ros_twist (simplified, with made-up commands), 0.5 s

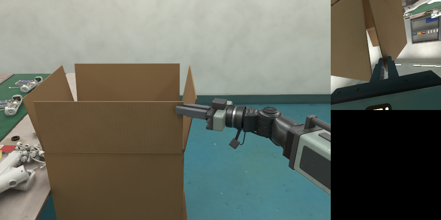R 133 -737 1066, 58 -81 -3, 81 58 -5, 11. Camera 592 -26 1446, -45 -79 -41, -87 50 -1

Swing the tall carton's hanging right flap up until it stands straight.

twist: {linear: {x: -0.010, y: -0.015, z: 0.001}, angular: {x: -0.01, y: 0.00, z: -0.11}}
gripper: {position: 0.009}
